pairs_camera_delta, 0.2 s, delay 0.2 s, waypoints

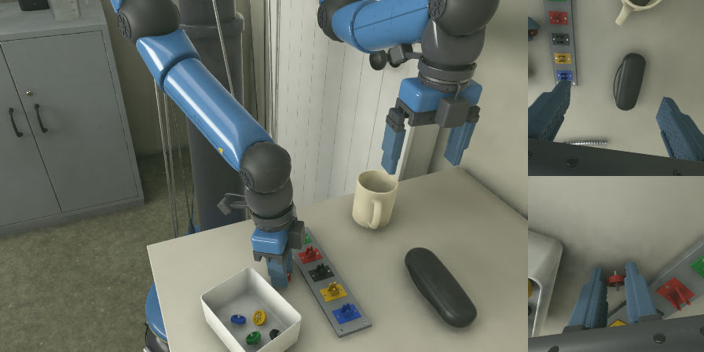R 32 170 752, 13 82 56, 31 -57 76, 23. L 235 -26 639, 0 80 60, 97 -13 18, 94. Camera 602, 0 -80 -60

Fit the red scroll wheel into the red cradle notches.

R: position x=+8 y=-8 z=+3 rotation rx=-7.8 ry=-13.1 rz=-9.0 grip=-22 | L: position x=+0 y=-1 z=+0
